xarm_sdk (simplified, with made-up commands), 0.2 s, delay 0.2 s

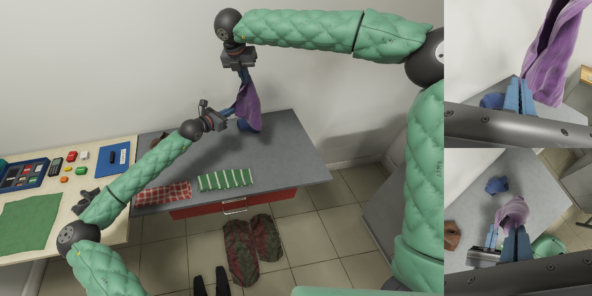R 832 -107 1178, 7 -27 -96, -60 -78 18, 2. L 862 -55 1024, 43 -89 -14, -90 -44 0, 2. Base. Camera 145 148 1645, 64 -13 -75, -28 -96 -7
right.set_servo_cartesian([832.2, -106.8, 1178.3, 169.5, -12.5, -35.2])
right.set_gripper_position(19)
left.set_servo_cartesian([861.9, -55.3, 1023.9, 178.5, -82.1, -62.5])
left.set_gripper_position(15)
base.move(0.0, 0.0, 0.0)

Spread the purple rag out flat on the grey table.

right.set_servo_cartesian([829.0, -114.9, 1174.2, 169.7, -11.2, -26.7])
right.set_gripper_position(0)
left.set_servo_cartesian([857.9, -51.8, 1025.9, 182.8, -80.1, -68.1])
left.set_gripper_position(2)
base.move(-0.1, 0.1, 0.0)
